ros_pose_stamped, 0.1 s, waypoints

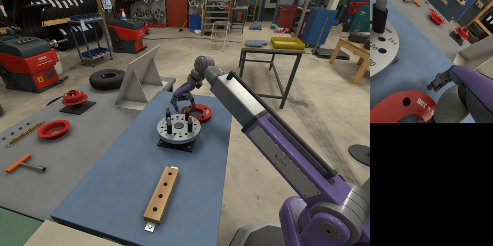R 592 -380 32, -11 0 -99, 99 0 -11, 63, tips 15 6 122, 24 79 123, 7 88 123, -9 31 78, -19 33 70. Camera 441 361 492, 16 -79 -59, -98 -19 -1
pose: {position: {x: 0.5922, y: -0.3798, z: 0.0324}, orientation: {x: -0.706, y: -0.706, z: 0.040, w: 0.041}}
gripper: {position: 0.0625}
thumb: {thumb_x: 0.0153, thumb_y: 0.0059, thumb_z: 0.1221}
index: {index_x: 0.0239, index_y: 0.0790, index_z: 0.1227}
middle: {middle_x: 0.0066, middle_y: 0.0878, middle_z: 0.1229}
ring: {ring_x: -0.0087, ring_y: 0.0313, ring_z: 0.0782}
little: {little_x: -0.0186, little_y: 0.0326, little_z: 0.0703}

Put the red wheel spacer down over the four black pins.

pose: {position: {x: 0.5926, y: -0.3795, z: 0.0179}, orientation: {x: -0.704, y: -0.708, z: 0.037, w: 0.039}}
gripper: {position: 0.0428}
thumb: {thumb_x: 0.0153, thumb_y: 0.0161, thumb_z: 0.1221}
index: {index_x: 0.0239, index_y: 0.0687, index_z: 0.1227}
middle: {middle_x: 0.0066, middle_y: 0.0767, middle_z: 0.1230}
ring: {ring_x: -0.0088, ring_y: 0.0313, ring_z: 0.0781}
little: {little_x: -0.0181, little_y: 0.0326, little_z: 0.0703}
